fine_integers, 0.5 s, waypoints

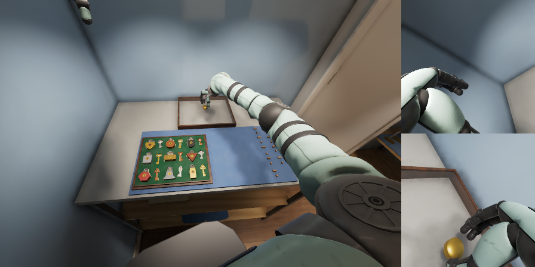R 696 -314 63, 0 0 -100, 100 8 0, 37, tips 13 14 105, 20 63 105, 5 64 105. L 480 27 515, 13 15 -98, -98 -10 -15, 81, tips 13 10 103, 18 -89 104, 3 -90 105. Base. Head -22 45. Camera 111 -32 564, 60 -27 -76, -38 -93 3
69574,-31425,6287,-21240,-23102,50,3670,1283,1419,10455,1965,6345,10546,528,6352,10529,47957,2677,51516,-21990,19581,0,8060,1271,1031,10332,1784,-8904,10426,341,-8954,10524,0,0,0,-3877,7802

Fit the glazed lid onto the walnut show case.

69595,-31361,4470,-21377,-23071,13,935,1293,2207,10459,1966,5324,10550,526,5375,10533,47924,2663,51528,-21995,19585,-12,8060,1270,1031,10332,1784,-8904,10426,341,-8954,10524,3,2,2,-3873,7803
